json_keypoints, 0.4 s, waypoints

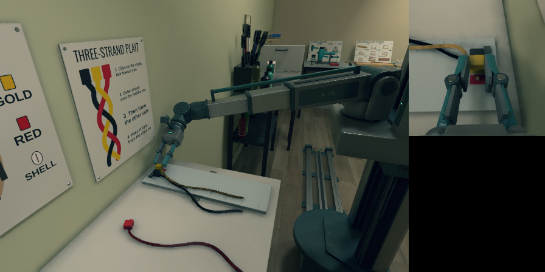R 729 459 831, 0 86 -51, 100 1 0, 21. Base. Camera 314 1060 1271, 34 -83 -43, -93 -37 -2
{"arm": {"points": [729.3, 355.7, 892.0, 708.5, 459.1, 831.2, 749.2, 459.3, 831.2]}, "base": [0.0, 0.0, 0.000]}

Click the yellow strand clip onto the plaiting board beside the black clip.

{"arm": {"points": [728.7, 364.1, 904.3, 718.2, 460.4, 832.8, 738.5, 460.5, 832.8]}}
